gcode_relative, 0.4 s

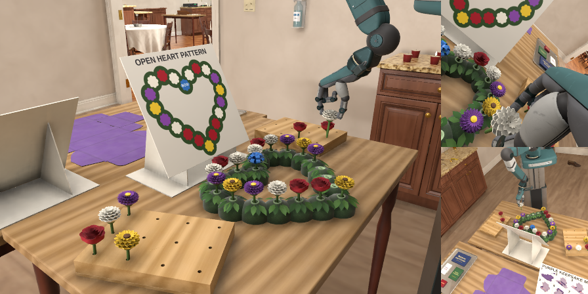R 281 -176 192, 0 -1 -100, 76 -65 1, 26, tips 15 17 124, 15 72 126, 7 44 65. Camera 490 875 506, 9 -92 -38, -100 -9 -1

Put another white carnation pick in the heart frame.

G91 G1 X14.5 Y45.9 Z-42.9 A0.1 B-0.1 C9.7 S11.8
